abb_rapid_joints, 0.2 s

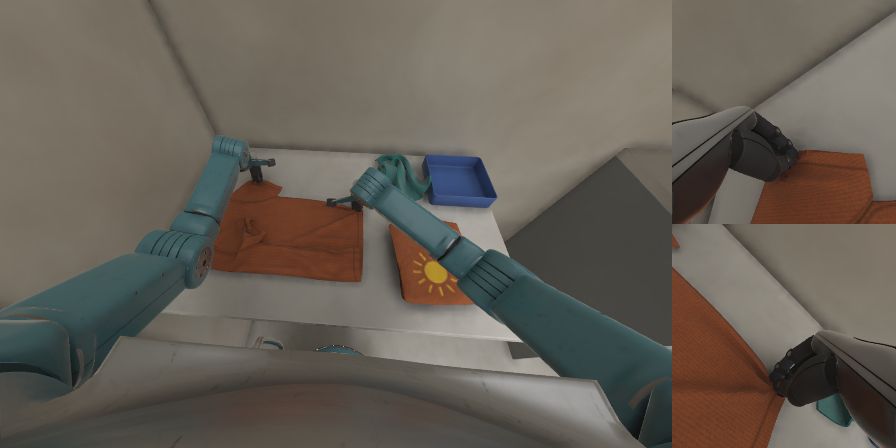R joints 46 6 -56 76 8 -74 53, 552 -26 855, -2 0 -100, 100 0 -2, 0, tips 15 46 121, 25 51 124, 5 54 124. L joints 45 11 -8 57 0 -63 24, 645 313 855, -1 -1 -100, -94 -34 1, 0, tips 15 -46 122, 24 -52 125, 4 -54 124. Torso joints 359. Base. Head 5 56. Camera 121 6 1403, 56 4 -83, 8 -100 0
T_ROB_R: MoveAbsJ [46.3,6.0,-55.8,76.3,8.2,-74.4,53.2], vmax, fine, tool0;
T_ROB_R: g_MoveTo 0.0;
T_ROB_R: Set_thumb [15.1,45.9,121.5];
T_ROB_R: Set_index [24.9,51.3,124.0];
T_ROB_R: Set_middle [4.7,54.4,124.2];
T_ROB_L: MoveAbsJ [45.0,10.5,-8.2,57.2,-0.3,-62.5,23.7], vmax, fine, tool0;
T_ROB_L: g_MoveTo 0.0;
T_ROB_L: Set_thumb [15.0,-46.3,121.5];
T_ROB_L: Set_index [23.6,-52.5,125.2];
T_ROB_L: Set_middle [4.3,-53.8,124.0];
Set_torso [358.9];
Set_base [0.0,0.0,0.0];
Set_head [4.6,56.1];

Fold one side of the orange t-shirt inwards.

T_ROB_R: Set_thumb [19.0,67.1,110.5];
T_ROB_R: Set_index [19.6,36.6,117.1];
T_ROB_R: Set_middle [5.0,45.3,119.8];
T_ROB_L: MoveAbsJ [45.0,10.5,-8.2,57.7,-0.3,-63.0,23.6], vmax, fine, tool0;
T_ROB_L: Set_thumb [19.0,-68.3,110.5];
T_ROB_L: Set_index [19.0,-34.2,116.0];
T_ROB_L: Set_middle [4.7,-46.0,119.9];
Set_base [-0.2,0.0,0.0];
Set_head [4.5,56.1];
